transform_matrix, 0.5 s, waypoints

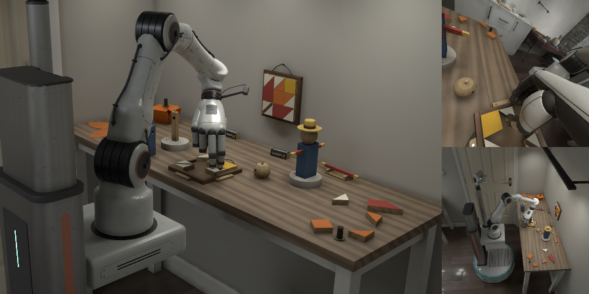R 503 113 857, 2 0 -100, -72 -70 -2, 33, tips 21 39 176, 34 93 178, 9 94 177, -14 58 87, -32 56 79. Base. Camera -748 -1155 1499, 67 67 -32, 71 -70 3
matrix: 0.698 -0.716 0.021 0.503 -0.716 -0.698 0.001 0.113 0.014 -0.016 -1.000 0.857; gripper: 0.033; thumb: 0.021 0.039 0.176; index: 0.034 0.093 0.178; middle: 0.009 0.094 0.177; ring: -0.014 0.058 0.087; little: -0.032 0.056 0.079
base: 0.000 0.000 0.000

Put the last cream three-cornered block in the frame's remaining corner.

matrix: 0.769 -0.532 0.353 0.492 -0.575 -0.818 0.020 0.028 0.278 -0.219 -0.935 0.902; gripper: 0.041; thumb: 0.022 0.035 0.176; index: 0.034 0.097 0.178; middle: 0.009 0.098 0.177; ring: -0.014 0.056 0.093; little: -0.030 0.056 0.084
